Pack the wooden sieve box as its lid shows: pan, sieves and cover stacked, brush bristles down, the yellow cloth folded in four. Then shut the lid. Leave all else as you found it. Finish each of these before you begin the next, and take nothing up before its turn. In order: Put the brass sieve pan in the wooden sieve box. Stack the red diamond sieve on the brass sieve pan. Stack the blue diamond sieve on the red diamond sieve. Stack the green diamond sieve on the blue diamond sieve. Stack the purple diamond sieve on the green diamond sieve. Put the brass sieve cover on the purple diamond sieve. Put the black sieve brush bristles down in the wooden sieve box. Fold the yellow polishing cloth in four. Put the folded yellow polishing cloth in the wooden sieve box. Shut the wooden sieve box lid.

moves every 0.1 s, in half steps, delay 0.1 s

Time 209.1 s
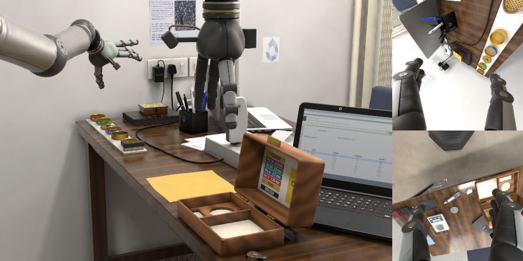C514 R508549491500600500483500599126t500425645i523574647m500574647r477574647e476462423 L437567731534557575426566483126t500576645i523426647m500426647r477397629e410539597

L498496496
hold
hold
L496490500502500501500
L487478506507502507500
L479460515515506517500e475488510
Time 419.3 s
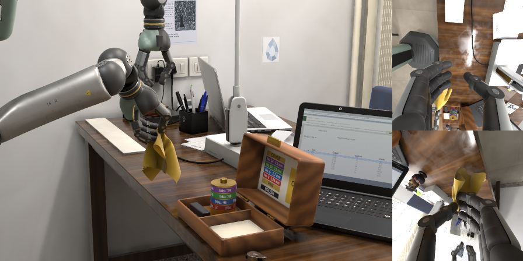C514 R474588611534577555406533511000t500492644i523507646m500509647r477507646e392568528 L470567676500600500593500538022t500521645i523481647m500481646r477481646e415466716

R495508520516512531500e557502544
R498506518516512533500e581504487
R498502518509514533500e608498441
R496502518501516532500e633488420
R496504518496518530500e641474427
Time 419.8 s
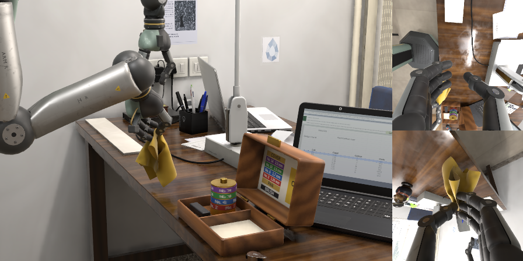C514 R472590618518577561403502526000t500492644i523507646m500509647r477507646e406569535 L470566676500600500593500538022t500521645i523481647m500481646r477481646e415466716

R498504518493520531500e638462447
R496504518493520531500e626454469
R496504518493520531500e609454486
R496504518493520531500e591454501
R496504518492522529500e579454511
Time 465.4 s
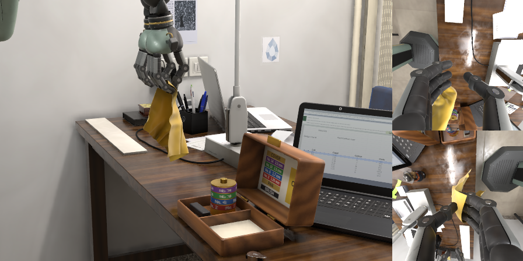C514 R483561617513599505408514463000t500492644i523507646m500509646r477508646e484463546 L470567677500600500593500538022t500521645i523481647m500481646r477481646e415466716

hold
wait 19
R498500499500508500500e497490508 L499502491493500495500t500502500i500498500m500498500r500498500
R496500499500518500500e493480514 L497504484486498493500t500506500i500494500m500494500r500494500
R496498499500528500500 L497506480479496488500t500509500i500491500m500491500r500491500
R494498498500534500500 L496508475473494486500t500511500i500489500m500489500r500489500
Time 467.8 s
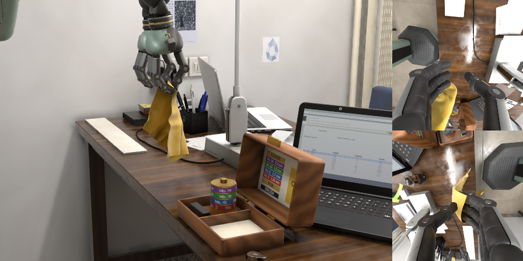C514 R483562617514599504405514471000t500492644i523507646m500509646r477508646e483460548 L470567674503600493592499539028t500523645i523478647m500478646r477478646e412467718

R494498500500538500500e497496516 L497510471469494485500t500510500i500490500m500490500r500490500
R496498499500538500500e490480522 L498510470470492483500i500494500m500494500
R496498499500538500500 L498510470470492483500r500497500
R497498497500538500500 L498508470469494485500
R497498497500538500500e497500514 L498508470467494484500
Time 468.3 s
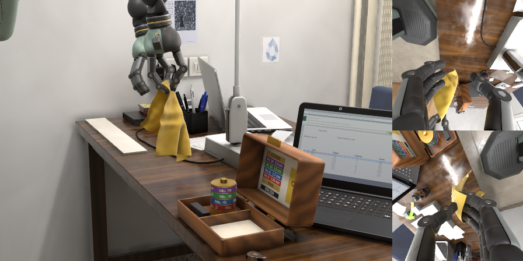C514 R482561617514599499401514506000t500492644i523507646m500509646r477508646e482458552 L470570667519593468589498545049t500534645i523468647m500468646r477467647e399476726

R497500497500538500500e491484520 L498510470468494482500
R496500499500538500500 L497512471470494483500
R494498500500536500500 L497512471470494483500
R496498499500536500500e495500513 L498510470469494485500
R497498497502538501500e490484516 L498510470471494485500
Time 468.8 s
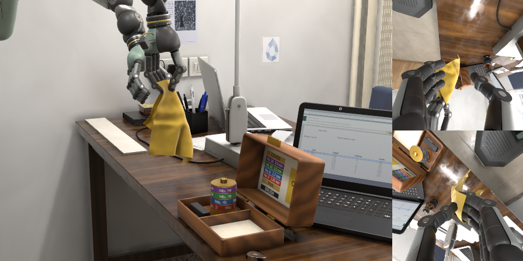C514 R482561617513599494409514539000t500492644i523507646m500509646r477508646e481457556 L471573659534576445586499550049t500534645i523468647m500468646r477467647e386485730

R497498497502538501500 L498508476477494487500
R497498497500538500500 L497504484486496491500
R497500497499538502500 L497502490493498495500
R496498499500538500500e493496514
R497500497500536500500e488484517
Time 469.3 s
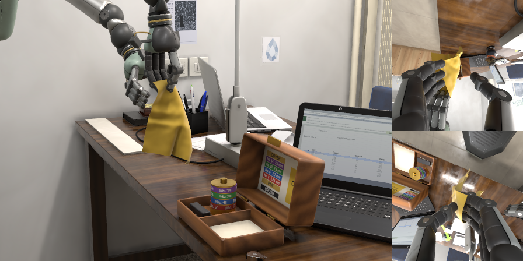C514 R481561617510599490429514569000t500492644i523507646m500509646r477508646e480457558 L471575655541564435584500554049t500534645i523468647m500468646r477467647e381490731

R496498499500536500500
R496498499500538500500
R497498497500536500500
R497500497500528500500
R497498497500520500500
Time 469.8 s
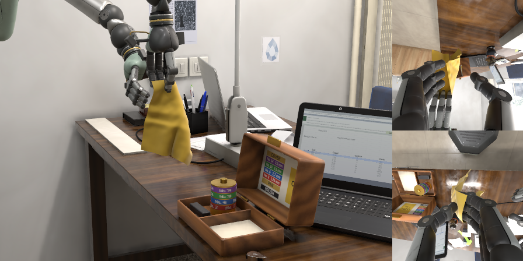C514 R481561617506599487457514589000t500492644i523507646m500509646r477508646e479456561 L471575655541564435584500554049t500534645i523468647m500468646r477467647e381490731

R496498499500510500500
hold
hold
hold
hold
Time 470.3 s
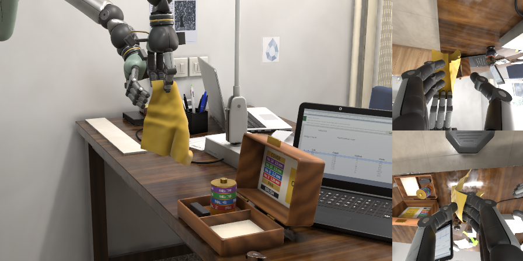C514 R481561618505599487462514592000t500492644i523507646m500509646r477508646e479457561 L471575655541564435584500554049t500534645i523468647m500468646r477467647e381490731

hold
hold
R499496497 L499498496
hold
hold
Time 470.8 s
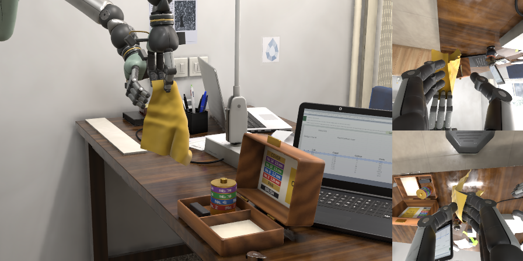C514 R481561618505599487462514592000t500492644i523507646m500509646r477508646e479457561 L471575654541564435584500554049t500534645i523468647m500468646r477467647e381490731

hold
hold
hold
hold
hold
hold
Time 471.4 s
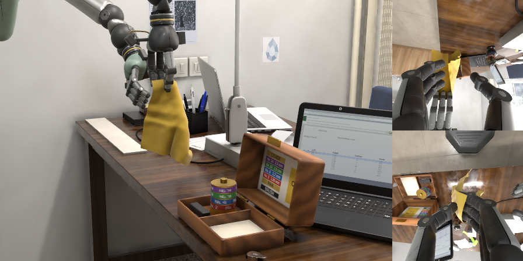C514 R481561618505599487462514592000t500492644i523507646m500509646r477508646e479457561 L471575654541564435584500554049t500534645i523468647m500468646r477467647e381490731

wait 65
L498500482498492499500t500497500i500503500m500503500r500503500
L498504465497482497500t500495500i500505500m500505500r500505500
L497508448498472495500t500495500i500505500e508518496
L498508440496468494500t500495500i500505500m500505500r500505500e515522495
L498510440496466494500t500496499i500502499m500501500r500502500
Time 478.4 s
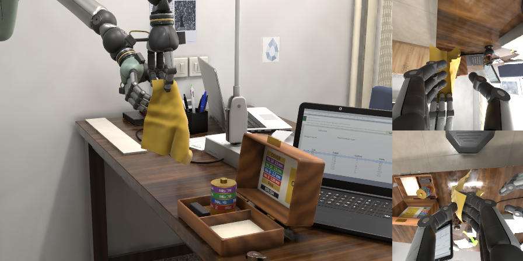C514 R481561618505599487462514592000t500492644i523507646m500509646r477508646e479457561 L471576646552562441576499566041t500531645i523472647m500472646r477471647e381493730

L502512448495470496500t500499500i500501500m500501500
R499500497 L508512458497480497500t500498500i500501500m500501500r500501500
L516514467t500495499i500503500m500503500r500502500
L521518476500496500500t500499500i500501500m500501500r500501500
L523520478
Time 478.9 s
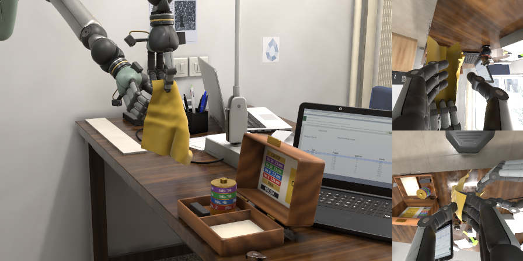C514 R481561617505599487462514592000t500492644i523507646m500509646r477508646e479457561 L474580635563559450562500578035t500527645i523475647m500474646r477474646e388501727

L523520476i500499500
L520518480
L513510488501498498500
hold
L498498499500500500500
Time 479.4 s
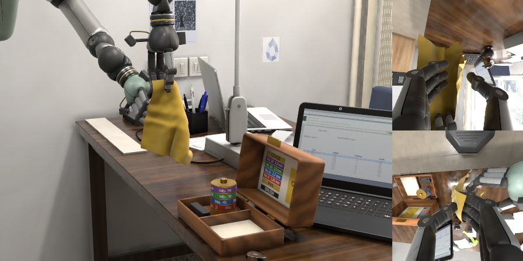C514 R481561617505599487462514592000t500492644i523507646m500509646r477508646e479457561 L479585631564558451561500579035t500527645i523474647m500474646r477474646e396506724

hold
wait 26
Lt500499500i500502500m500501500r500501500
Lt500495500i500505500m500505500r500505500
hold
Li500505500r500505500
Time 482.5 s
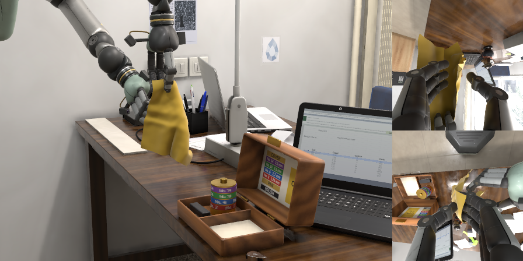C514 R481561617505599487462514592000t500492644i523507646m500509646r477508646e479457561 L479585631564559450561500579033t500526645i523476647m500475646r477475646e396506724

Lt500495500i500505500m500505500r500505500
Lt500496500i500505500r500505500
Lt500496500i500505500m500504500r500505500
Lt500496500i500505500m500505500r500505500
Lt500496500i500505500r500505500
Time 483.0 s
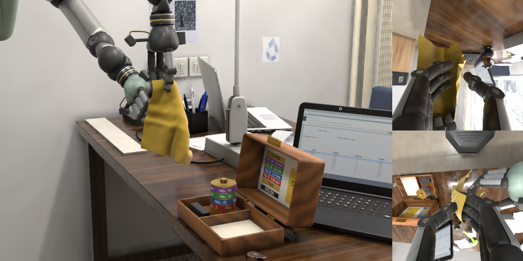C514 R481561617505599487462514592000t500492644i523507646m500509646r477508646e479457561 L479585631564559450561500579020t500520645i523483647m500482646r477483646e396506724

Lt500496500i500505500m500505500r500505500
Lt500496500i500505500m500505500r500505500
Lt500496500i500503500
Lt500500501i500501500m500499500r500501500
Lt500497499i500502499m500501499r500502499
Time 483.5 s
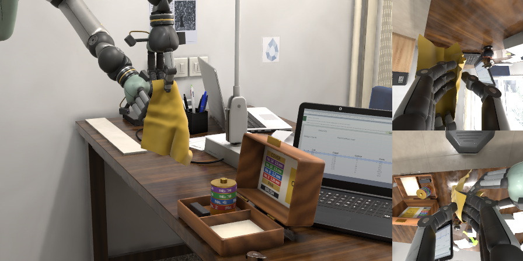C514 R481561617505599487462514592000t500492644i523507646m500509646r477508646e479457561 L479585631564559450561500579008t500514645i523490647m500489646r477490647e396506724

Lt500499500i500501500m500501500r500501500
Lm500501500
Lt500495498i500502499m500502499r500502499
Lt500491496i500504498m500504498r500504498
Lt500500501i500499500m500500501r500499500
Lt500501501i500499501m500499501r500499501
Lt500499500i500501500m500501500r500501500
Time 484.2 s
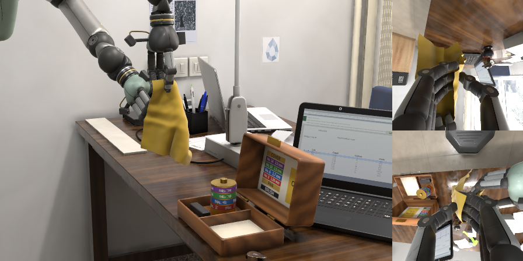C514 R481561617505599487462514592000t500492644i523507646m500509646r477508646e479457561 L479585631564559450561500579001t500509643i523492646m500490646r477492645e396506724

Lt500502501i500499501m500500501r500499501
Lt500501501
Lm500500501r500498501
hold
Lt500499500i500502500m500503499r500502500
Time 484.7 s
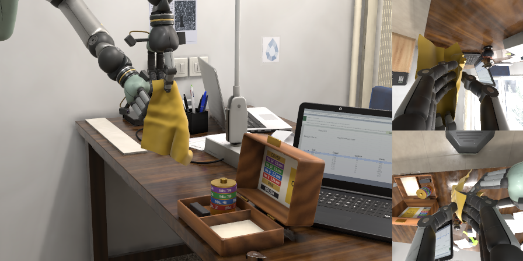C514 R481561617505599487462514592000t500492644i523507646m500509646r477508646e479457561 L479585631564559450561500579004t500511645i523491647m500490647r477491647e396506724

Lt500495500i500505500m500506500r500505500
hold
Lt500495500m500504500r500504500
Lt500496498i500502499m500503498r500502499
Lt500494498i500503499m500505498r500503499
Lt500494497
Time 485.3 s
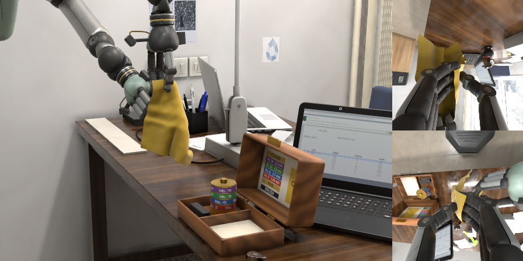C514 R481561617505599487462514592000t500492644i523507646m500509646r477508646e479457561 L479585631564559450561500579000t500509645i523496646m500492648r477496646e396506724

hold
hold
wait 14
R497498497e497492503 L501494503504508501500
R494500498503500499500e494486504 L506492508508514503500
R492500499e494488506 L510490512508518503500
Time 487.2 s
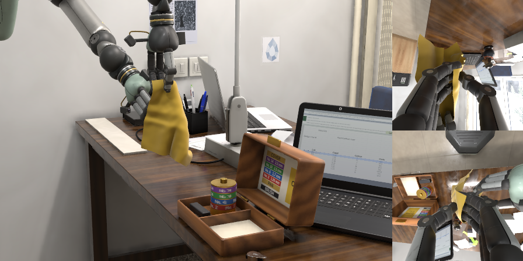C514 R480561617506599487462514592000t500492644i523507646m500509646r477508646e478456561 L480584632562560449564499577000t500508645i523498646m500492648r477498646e396505724

R492500497501500498500e493490508 L509490512509520503500
R492500497e495494507 L510490512509520503500
R492500499501500498500 L511490510509522503500
R492500499 L511488510511522504500
R492500499501500498500 L511488510511522504500
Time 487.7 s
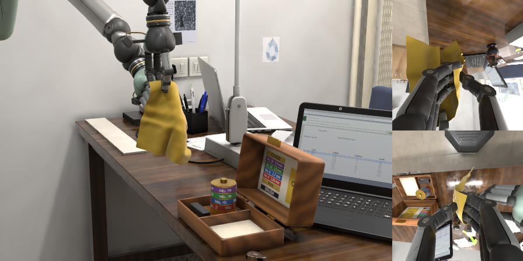C514 R479562618507599488463514592000t500492644i523507646m500509646r477508646e477454562 L482582636549567444579494562000t500508645i523498646m500492648r477498646e400497724

R492500499 L509488510511524504500
R491500501503500499500 L509488510511524506500
R491502501503500497500 L511488510511524506500e536466487
R491502501 L512486508511526504500e540466484
R491502501501498498500 L512486508513526505500
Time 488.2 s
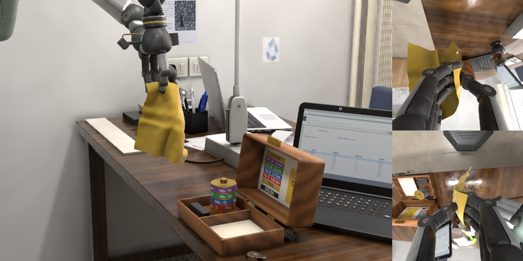C514 R477563619509599489463514592000t500492644i523507646m500509646r477508646e477454563 L485579639534573441590493544000t500508645i523498646m500492648r477498646e406491722

R490500503 L511488506513526505500
R489502502501500498500 L511488504515530501500
R489502502503500497500 L511486504516532497500
R488502504 L509484503516532497500
R488502504503500499500 L510486501516532497500
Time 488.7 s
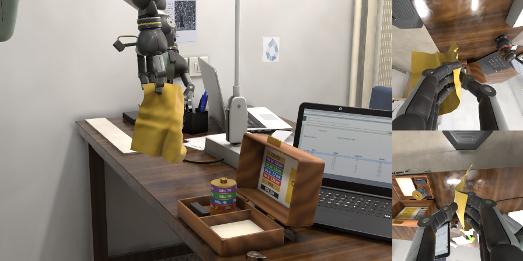C514 R475563620511599490462513592000t500492644i523507646m500509646r477508646e477455564 L488576641518581444598489517000t500508645i523498646m500492648r477498646e416483717

R488504504503500499500 L510486501517532495500
R487506506503500497500 L510484501519534494500
R487504506 L510486501518532496500
R485504507503500499500 L509486499517534495500
R487504508503500499500 L508486501517534495500
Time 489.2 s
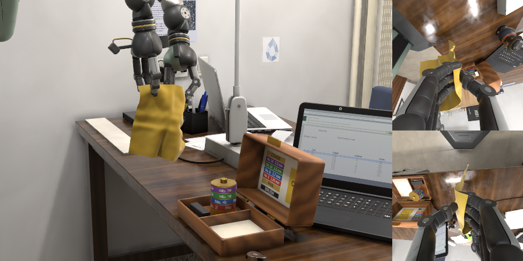C514 R472565622512599492463512592000t500492644i523507646m500509646r477508646e476456566 L491573643506589454598485485000t500508645i523498646m500492648r477498646e425474709

R489504507503500499500 L506488500517532495500
R489504507503500499500 L505490498517532495500
R489504507503500499500 L503494499515532495500e529472460
R488504509503498499500 L501494498511532493500
R489504507 L500496500509530493500
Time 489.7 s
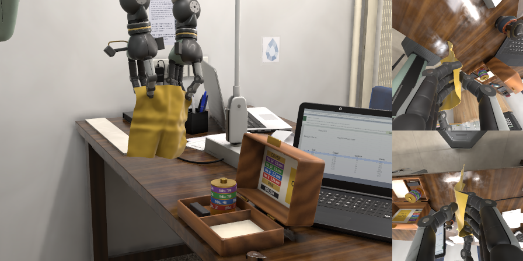C514 R469566625513599494463511592000t500492644i523507646m500509646r477508646e476457568 L492571643498594466587485454000t500508645i523498646m500492648r477498646e433466700

R489504507502500501500 L500498500507528492500e512498483
R489502507 L501494498505528491500
R489502507502500501500 L498496499505528491500e508500490
R489504507 L499496497505528491500
R491504507502500501500 L499496497507526492500
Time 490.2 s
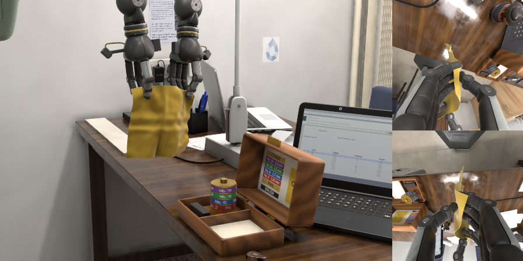C514 R467568628513599495462509592000t500492644i523507646m500509646r477508646e475458570 L493570644498596472570482431000t500508645i523498646m500492648r477498646e435463696

R491504507 L499496497507524492500
R491502507502500501500 L499498497505524493500e505500493
R494502506 L499498497505524493500e506510496
R494502506503500499500 L498498499505522493500
R494504506 L499498497505522493500
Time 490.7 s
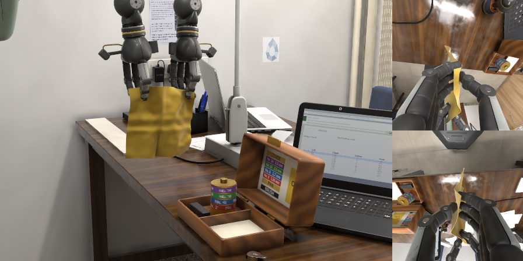C514 R465569630513599496462508592000t500492644i523507646m500509646r477508646e474460572 L493570644499597477551481416000t500508645i523498646m500492648r477498646e436462694

R492504506502500501500 L499498497505522493500
R492502504 L497496497504520495500
L497496497503512497500
L499498497
hold
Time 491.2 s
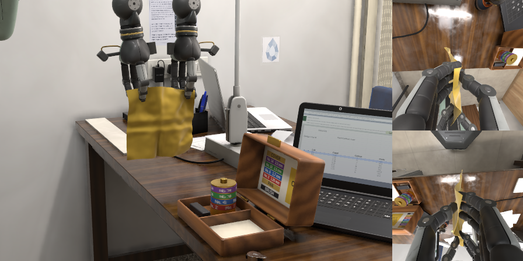C514 R464570632513599497462507592000t500492644i523507646m500509646r477508646e474461574 L493570644500598481537482409000t500508645i523498646m500492648r477498646e437460692

hold
hold
hold
hold
hold
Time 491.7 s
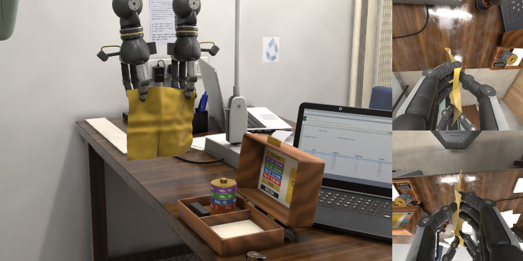C514 R464570632513599497462507592000t500492644i523507646m500509646r477508646e474461574 L493570644500598481537482409000t500508645i523498646m500492648r477498646e437460692

R498498499
hold
hold
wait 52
R499512497502500501500 L498512499502500501500
R500528500505500504500 L500526500504500501500e514530490
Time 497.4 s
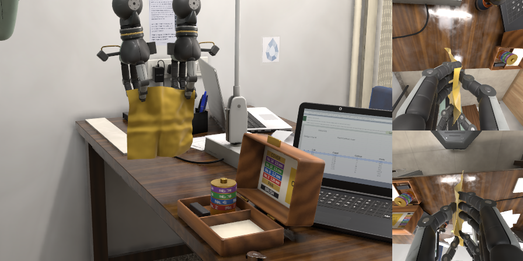C514 R464570632513599497462507592000t500492644i523507646m500509646r477508646e474461574 L493570644500598481537482409000t500508645i523498646m500492648r477498646e437460692

R502534501505500504500 L502534501506500502500e517540489
R502536501505500504500e508522496 L502536501508500503500e519538483
R501536498505500504500 L501536498508500503500e517526481
R501536498507500505500 L501536496506500502500
R503536491509500503500 L503538491506500502500
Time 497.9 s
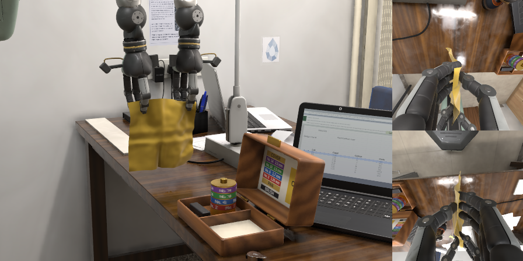C514 R464579633509600501462502592000t500492644i523507646m500509646r477508646e476467573 L494579645498599486537488408000t500508645i523498646m500492648r477498646e440468689

R506536483509500503500 L506538483506500500500
R507538475509500503500 L507538475506500500500
R511536470509502503500 L509534469
R510536465508500503500 L510534465502500501500
R511536464 L512534466
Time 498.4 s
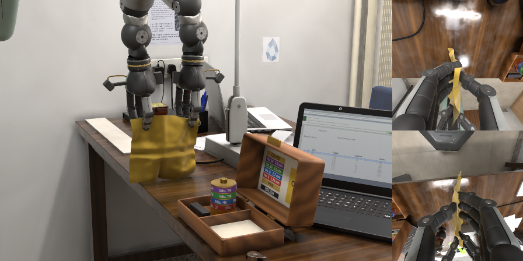C514 R466590629506599509462494592000t500492644i523507646m500509646r477508646e481474565 L496590640496599490537492408000t500508645i523498646m500492648r477498646e446475681

R513532464504500501500e510514472 L513532464
R513530462e511516470 L512532462
R513528462502500501500 L512528462
R514528460504500501500 L513528462
R514530460 L511530464
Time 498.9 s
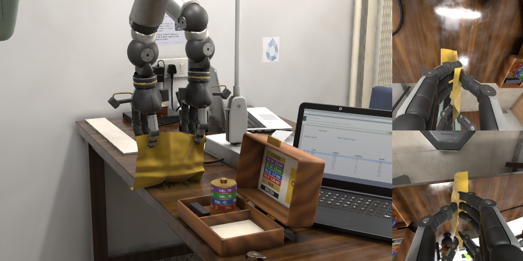C514 R470599619504599512462491592000t500492644i523507646m500509646r477508646e484479556 L500599631496599490537493408000t500508645i523498646m500492648r477498646e450483670

R513526464e510538455 L513526464499500497500e505544468
R513524469 L512524466497500497500e504544472
R511524468 L511522470
R510518472e503524469 L510518472498500499500
R510518472e502532465 L508520471498500499500
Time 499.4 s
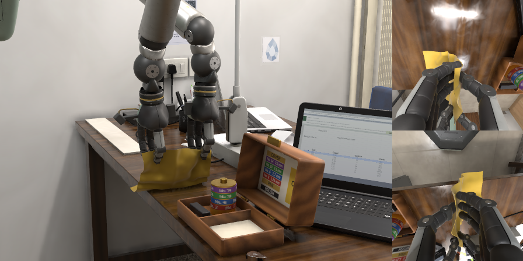C514 R474606609504599513462489592000t500492644i523507646m500509646r477508646e486486545 L504606621497599489537491408000t500508645i523498646m500492648r477498646e452492661

R510516472e501526468 L508516473497500497500
R509516476 L506514477
R505508487 L504506489
hold
L497498501
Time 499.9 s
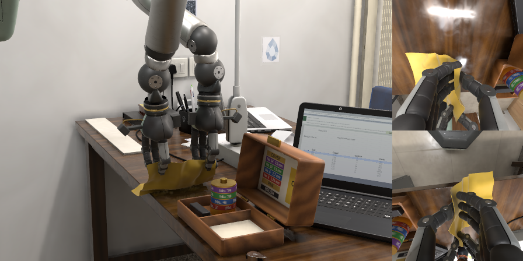C514 R477611603504599513462489592000t500492644i523507646m500509646r477508646e487491537 L506611615497599488537489408000t500508645i523498646m500492648r477498646e452497654

hold
hold
hold
R497498501 L497498503
R497498503
L497498503
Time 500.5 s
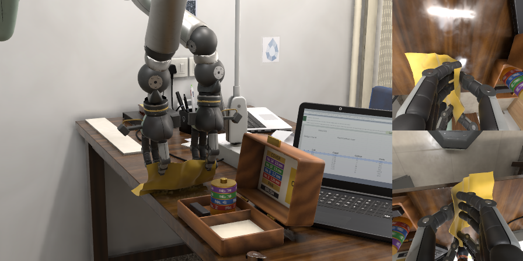C514 R477611603504599513462489592000t500492644i523507646m500509646r477508646e487491538 L506611615498599487537489408000t500508645i523498646m500492648r477498646e452497655

hold
hold
hold
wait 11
R495498509494500498500 L492498510496500499500
R490498517491500495500 L489498519492500497500
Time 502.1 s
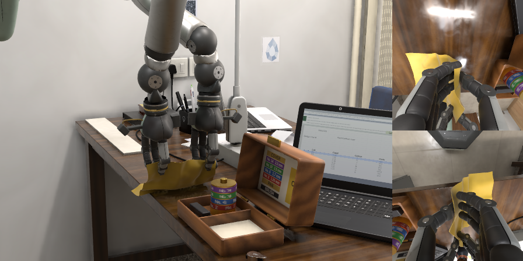C514 R477611603504599513462489592000t500492644i523507646m500509646r477508646e487491538 L506611615498599487537489408000t500508645i523498646m500492648r477498646e452497655

R486500527487500493500 L488498528491500497500
R486500527487500495500 L485498529491500497500
R485498529487500495500 L485498529489500496500
R485500529486500493500 L484498528487500495500
R485506529486500491500 L483502530487500495500
